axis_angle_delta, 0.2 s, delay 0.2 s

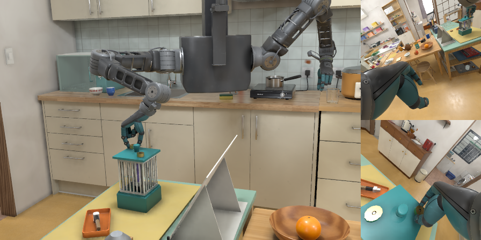R 467 -395 228, 0 0 -100, -27 -96 0, 11, tips 14 28 124, 15 63 125, 6 44 66, -10 40 59. L -17 546 332, -3 -17 -98, -99 17 0, 23, tips 15 -20 124, 15 -73 125, 7 -43 74, -10 -40 66. Base. Camera 1837 -310 644, -97 7 -23, 8 100 -3

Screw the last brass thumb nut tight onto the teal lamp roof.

right position: -0.1 0.0 0.1; rotation: 0.00 0.00 -1.00 55.3; gripper: 0.0; thumb: 0.3 1.2 -0.3; index: 0.2 -1.2 -0.4; middle: 0.0 0.1 -0.3; ring: 0.0 0.1 -0.2
left position: 0.0 0.0 0.0; rotation: -0.01 -0.95 0.32 0.1; gripper: 2.3; thumb: 0.0 0.0 0.0; index: 0.0 0.0 -0.1; middle: 0.0 0.0 0.0; ring: -0.1 0.0 0.0
base: 0.0 0.0 0.0
